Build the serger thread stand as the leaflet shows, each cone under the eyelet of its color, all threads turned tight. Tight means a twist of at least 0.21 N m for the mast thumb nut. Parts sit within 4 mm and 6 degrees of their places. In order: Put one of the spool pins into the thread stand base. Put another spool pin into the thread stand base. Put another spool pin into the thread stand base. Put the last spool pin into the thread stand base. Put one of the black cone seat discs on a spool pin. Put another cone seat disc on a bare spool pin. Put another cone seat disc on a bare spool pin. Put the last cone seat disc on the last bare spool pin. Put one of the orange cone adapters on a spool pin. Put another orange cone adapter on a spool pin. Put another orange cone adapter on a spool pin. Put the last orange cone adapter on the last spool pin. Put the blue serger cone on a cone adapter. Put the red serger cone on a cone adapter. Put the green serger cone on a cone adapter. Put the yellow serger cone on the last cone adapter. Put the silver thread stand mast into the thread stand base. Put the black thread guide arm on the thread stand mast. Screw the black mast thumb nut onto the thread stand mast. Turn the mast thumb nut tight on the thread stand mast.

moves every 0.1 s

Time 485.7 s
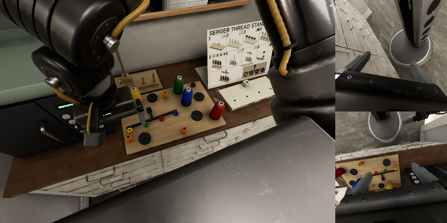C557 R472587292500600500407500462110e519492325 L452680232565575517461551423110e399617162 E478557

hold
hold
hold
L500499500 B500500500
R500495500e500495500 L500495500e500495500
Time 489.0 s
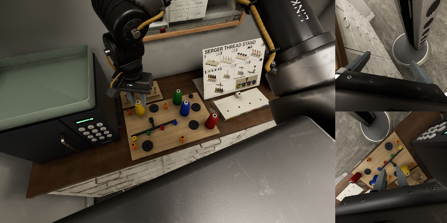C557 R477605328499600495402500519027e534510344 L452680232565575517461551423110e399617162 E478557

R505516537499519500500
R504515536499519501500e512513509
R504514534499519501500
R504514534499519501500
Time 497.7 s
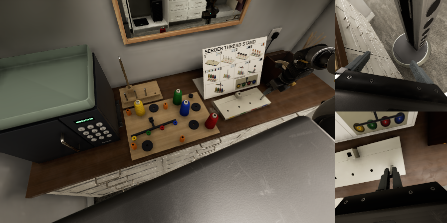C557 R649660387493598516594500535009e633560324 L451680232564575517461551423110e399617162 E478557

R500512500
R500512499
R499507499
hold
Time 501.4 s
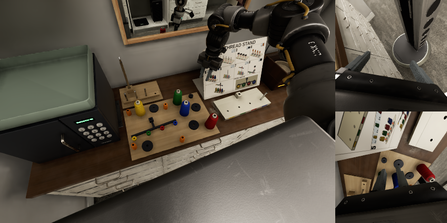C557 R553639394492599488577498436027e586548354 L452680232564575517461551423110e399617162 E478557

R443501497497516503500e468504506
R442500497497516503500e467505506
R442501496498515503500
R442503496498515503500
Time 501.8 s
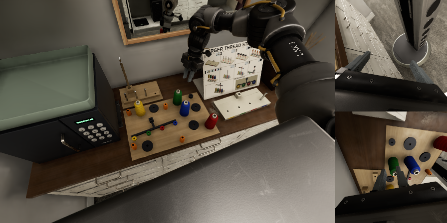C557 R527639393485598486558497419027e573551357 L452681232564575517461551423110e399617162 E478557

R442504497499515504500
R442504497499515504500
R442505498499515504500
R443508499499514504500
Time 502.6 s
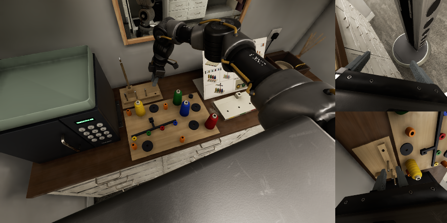C557 R481646392470595492522499402027e543562355 L452681232565575517461551423110e399617162 E478557

R479508501501505502500
R493502500501502501500
hold
hold
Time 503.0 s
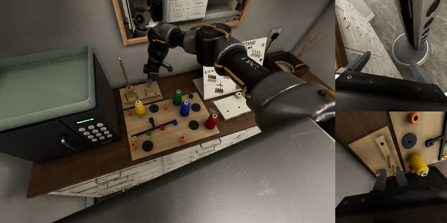C557 R475648392469595494517499401027e538564353 L452681232565575517461551423110e399617162 E478557

R501500501
hold
hold
R490506501500502501500
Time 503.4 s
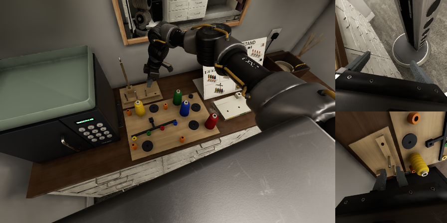C557 R476648392468595494517500401027e538564353 L452681232565575517461551423110e399617162 E478557

R481513502500504501500
R480523502500505501500
R486529501500504501500
R493530501500503501500
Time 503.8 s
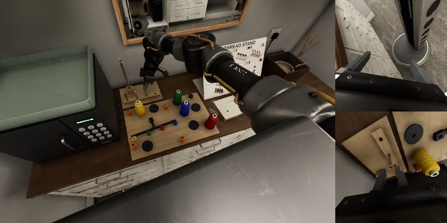C557 R469656393467594496511499401027e527570349 L452681232565575517461551423110e400617162 E478557

R498527500e484519488
R500522500
R500516501
R500508501
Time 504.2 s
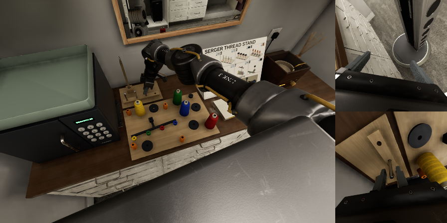C557 R468664393466594496510499400027e520576344 L451680232564575517461551423110e399617162 E478557

hold
hold
R500500500501500500473
hold
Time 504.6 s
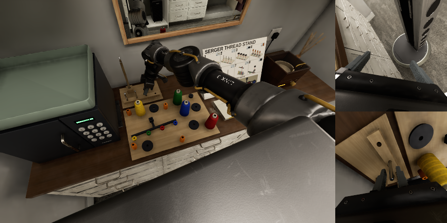C557 R468665393466594497510500400027e520576343 L452680232565575517461551423110e399617162 E478557

R500500500500500500500
hold
hold
hold
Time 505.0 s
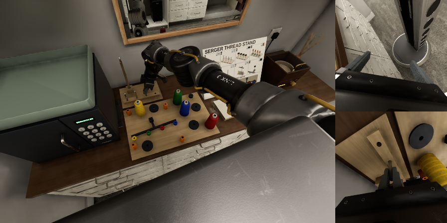C557 R468665393466594496510500400009e520576343 L452680232565575517461551423110e399617162 E478557

hold
hold
R501488500
R502476500
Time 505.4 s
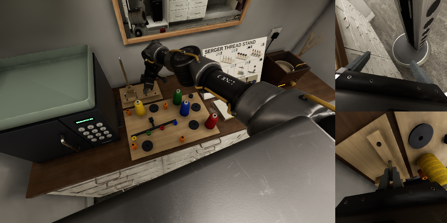C557 R468664393466594497510500400009e521575344 L452680232565575517461551423110e399617162 E478557

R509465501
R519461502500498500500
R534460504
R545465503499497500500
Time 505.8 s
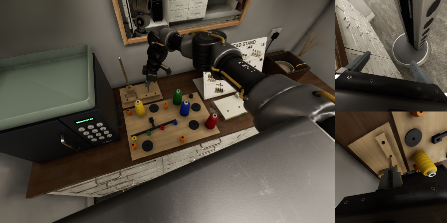C557 R475649394466594497511501401009e539567353 L452680232565574517461551423110e399617162 E478557

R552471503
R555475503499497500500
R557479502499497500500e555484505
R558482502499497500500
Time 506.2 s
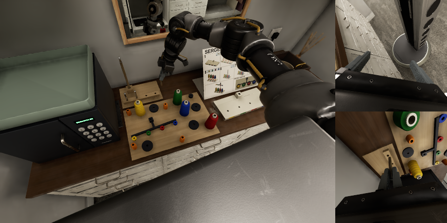C557 R497638395466594495515500401009e562561357 L452680232565575517461551423110e399617162 E478557

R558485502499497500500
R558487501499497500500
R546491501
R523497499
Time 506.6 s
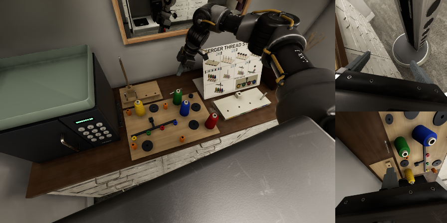C557 R519633396466594494518500402000e581557355 L451680232564575517461551423110e399617162 E478557

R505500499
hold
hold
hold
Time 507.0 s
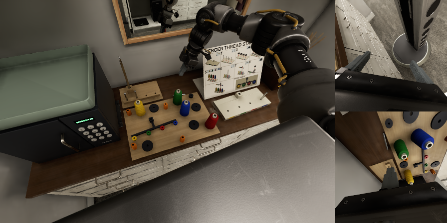C557 R520633396467594493518499402000e583557355 L452680232565575517461551423110e399617162 E478557

hold
R513500495501502496516
R526500490502504492500e520489496
R536500485502506489500e525481495
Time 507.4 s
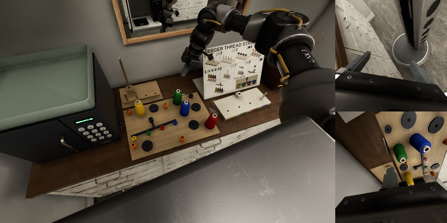C557 R525633394472596495516500401003e586555354 L452680232565575517461551423110e399617162 E478557

R541501483502506487500e523478495
R539503483501506487500e518481496
R533504486500506489500e512487496
R519502492500504493500e506491498
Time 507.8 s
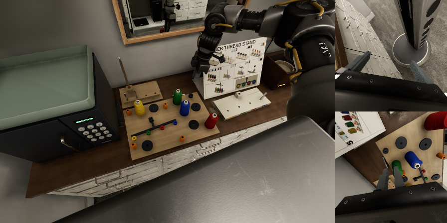C557 R540634388488599499507500400016e594548352 L451680232564575517461551423110e399617162 E478557

hold
R501500499
hold
hold
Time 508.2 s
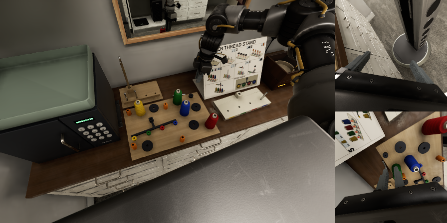C557 R542634387490600499506500400016e595546351 L452680232565575517461551423110e399617162 E478557

B500500504
B500500514
B500500530
R497500500 B500500544
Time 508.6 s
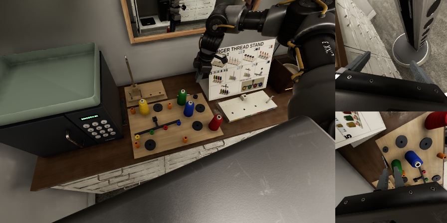C557 R542634387490600499506500400016e596546350 L451680232564575517461551423110e397617164 E478557

B500500556
R497500500 L499500499 B500500565
B500500568
R500500499500499500500 L500500499 B500500571
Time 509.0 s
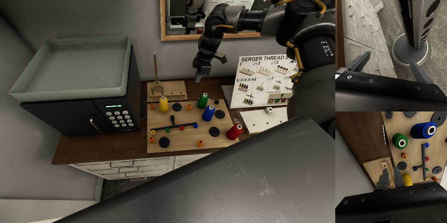C557 R542634387490600499506500400016e597547349 L452680232565575517461551423110e397617165 E478557

B500500568
B500500562
B500500551
B500500540
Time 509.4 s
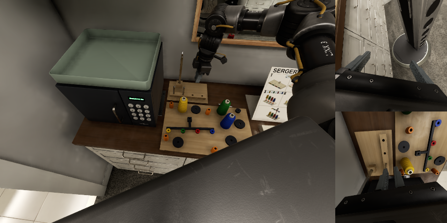C557 R542634387490600499507500400016e596547350 L452680232565574517461551423110e398617163 E478557

B500500526
R502500500 B500500511
R503500500500501500500 L501500501
hold
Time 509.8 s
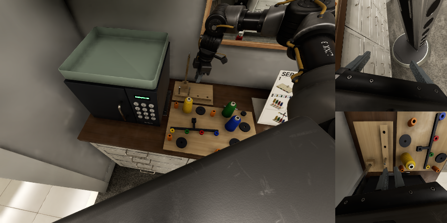C557 R542634387491600499506500400016e594547352 L451680232565575517461551423110e399617162 E478557

hold
hold
hold
R514509498500502495500
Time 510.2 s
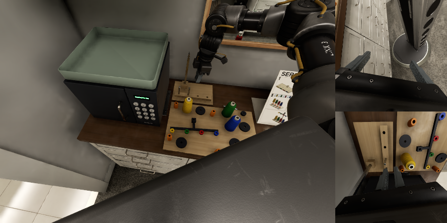C557 R543634387491600499506500400016e594547352 L452680232565575517461551423110e399617162 E478557

R531518495500505489500e500499500
R543526493500508485500e500500501
R546528492500508483500e497506502
R547530491500509482500e495513502
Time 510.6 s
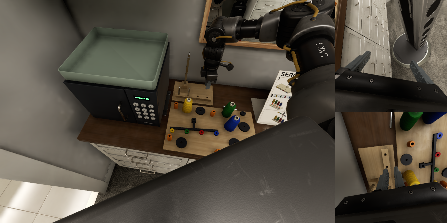C557 R557644384509600499497499400016e594548352 L451681232564575517461551423110e399617162 E478557

R546530491499509482500e491515503
R545529491498509481500
R542529490498508482500
R536526491498507484500
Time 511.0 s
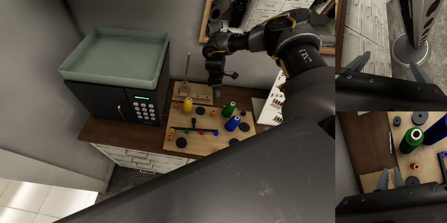C557 R578657380536593493483500402016e589555353 L451680232564575517461551423110e399617162 E478557

R528521492498506487500
R516511496
R505504498500501497500
hold
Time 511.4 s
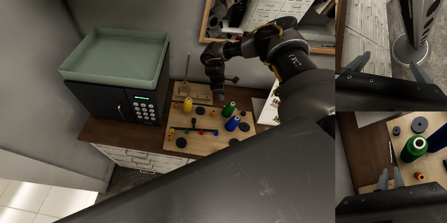C557 R583662378544589490479500402016e585561354 L451680232564575517461551423110e399617162 E478557

hold
hold
R504508500499502497500
R508516500498504494500
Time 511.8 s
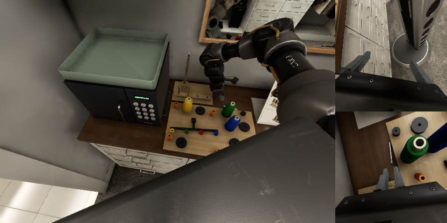C557 R584664379546588489477500403016e584562354 L451680232564575517461551423110e399617162 E478557

R510521499498505491500
R511522499498505490500
R511520498497504491500
R510516497498504493500
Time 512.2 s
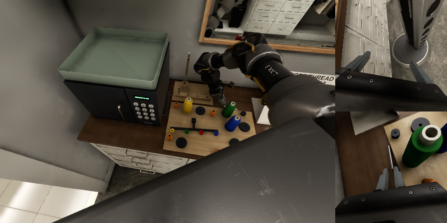C557 R589672378556581482470500405016e573573354 L452680232564575517461551423110e399617162 E478557

R510513497499502495500
R509512497
R508510497
R506508498500500500500
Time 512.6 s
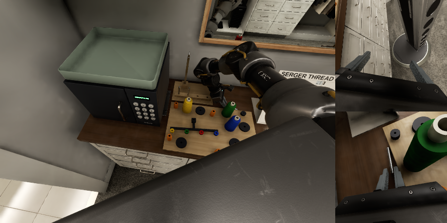C557 R592676377559579481469500405016e570579353 L451680232564575517461551423110e399617162 E478557

R505507498
R504506499
R503504499
hold
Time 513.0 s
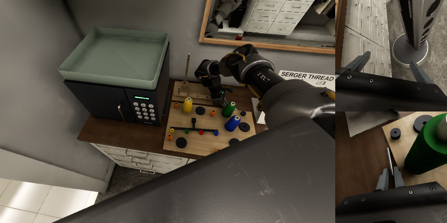C557 R594679376559579481469500405016e570580352 L451680232565575517461551423110e399617162 E478557

hold
R500500500500500500484
hold
hold
hold
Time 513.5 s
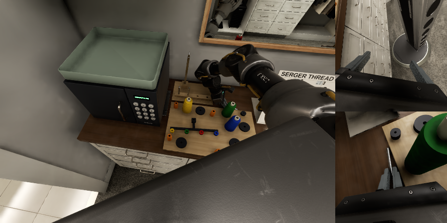C557 R594679376559579481469500405009e570581352 L451680232565575517461551423110e399617162 E478557

hold
hold
R500490500
R500480500500500501500
R500473500501500504500
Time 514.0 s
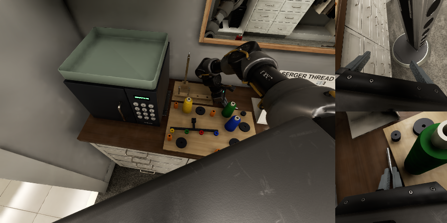C557 R594676376559579481469500405009e573577353 L451680232565575517461551423110e399617162 E478557

R499471500502498508500
R498467501503497512500e544459500
R497464500503496515500e550458494
R495463499503496517500e552462488
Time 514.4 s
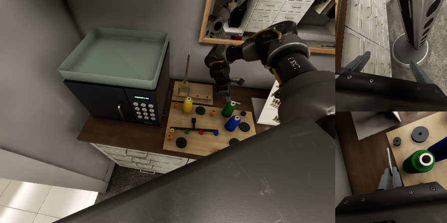C557 R593662377546588487473499404009e590561352 L451680232565575517461551423110e399617162 E478557

R495463499503496517500e551467482
R494465499503496517500e546472481
R493468498503496517500e543478478
R493471498503496516500e536482478
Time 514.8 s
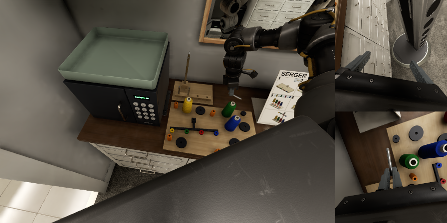C557 R591649376527596492479498402009e609549345 L451680232565575517461551423110e399617162 E478557

R494474499502497513500e529487481 Le500500500
R496484500501498508500
hold
hold
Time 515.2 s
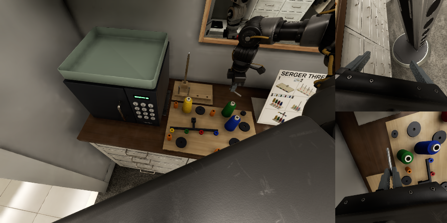C557 R588640376512599496483498402009e617546340 L451680232564575517461551423110e399617162 E478557

hold
hold
B500500497
B500500486
